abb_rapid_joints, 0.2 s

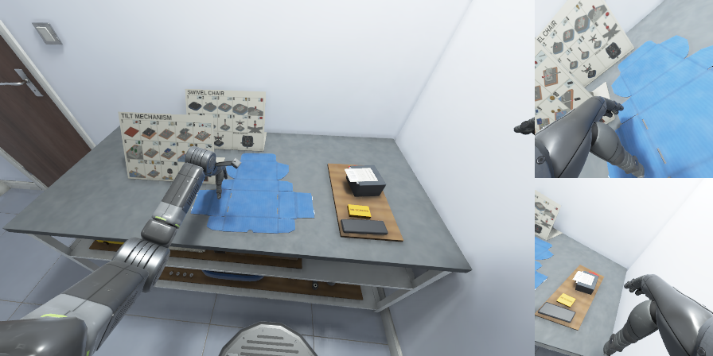R joints 25 93 5 101 91 -76 21, 411 -492 1214, 9 11 -99, 99 -13 8, 96, tips 15 -12 123, 21 106 124, 4 106 125, -13 107 122, -28 104 102. L joints 40 14 -20 71 15 -76 17, 603 221 845, -12 -1 -99, -99 -6 12, 96, tips 15 12 123, 21 -106 124, 4 -106 125, -13 -107 122, -28 -104 102. Torso joints 347. Base. Head 4 45. Camera 77 3 1441, 70 5 -72, 6 -100 0
T_ROB_R: MoveAbsJ [24.8,93.2,4.8,100.7,91.0,-76.5,21.0], vmax, fine, tool0;
T_ROB_R: g_MoveTo 96.0;
T_ROB_R: Set_thumb [14.9,-12.0,123.1];
T_ROB_R: Set_index [21.1,105.6,124.2];
T_ROB_R: Set_middle [3.9,106.3,125.3];
T_ROB_R: Set_ring [-12.5,106.7,121.6];
T_ROB_R: Set_little [-28.2,104.4,102.2];
T_ROB_L: MoveAbsJ [39.9,14.0,-19.8,70.6,15.3,-75.6,16.9], vmax, fine, tool0;
T_ROB_L: g_MoveTo 96.0;
T_ROB_L: Set_thumb [15.1,12.0,123.1];
T_ROB_L: Set_index [21.1,-105.7,124.2];
T_ROB_L: Set_middle [4.0,-106.2,125.3];
T_ROB_L: Set_ring [-12.5,-106.9,121.6];
T_ROB_L: Set_little [-28.1,-104.4,102.2];
Set_torso [346.9];
Set_base [0.0,0.0,0.0];
Set_head [3.6,45.1];

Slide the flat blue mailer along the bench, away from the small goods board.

T_ROB_R: MoveAbsJ [29.8,83.2,0.5,97.2,82.3,-78.2,19.8], vmax, fine, tool0;
T_ROB_L: MoveAbsJ [39.9,14.0,-19.8,70.7,15.3,-75.7,16.9], vmax, fine, tool0;
